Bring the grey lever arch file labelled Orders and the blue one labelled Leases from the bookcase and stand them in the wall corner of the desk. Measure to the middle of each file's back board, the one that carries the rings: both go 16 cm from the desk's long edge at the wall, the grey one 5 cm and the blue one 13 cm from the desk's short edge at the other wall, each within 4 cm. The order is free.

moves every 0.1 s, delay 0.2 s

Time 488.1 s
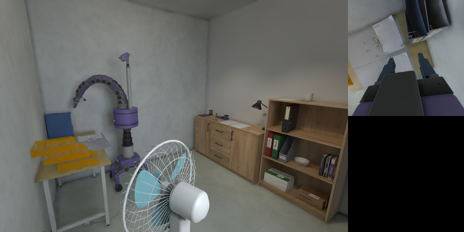C513 R165596818464592485463500593069e236503822

hold
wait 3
R502498500
hold
R502498499
hold
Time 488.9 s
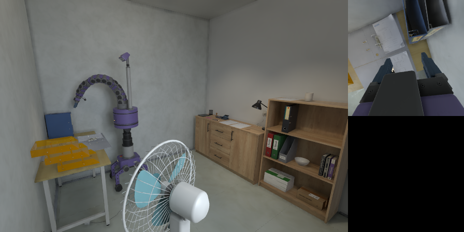C513 R166596818465592485463500593081e237503822

hold
hold
hold
hold
hold
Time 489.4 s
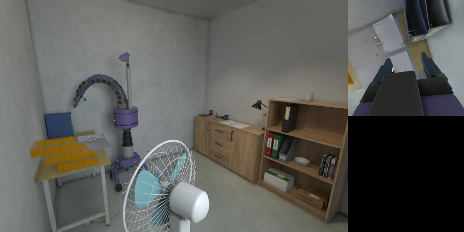C513 R166596817465592485463500593081e237502822

hold
hold
hold
hold
hold
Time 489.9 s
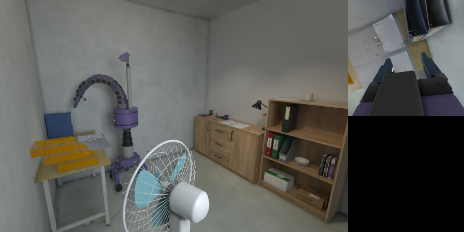C513 R166596817465592485463500593081e237502822

done
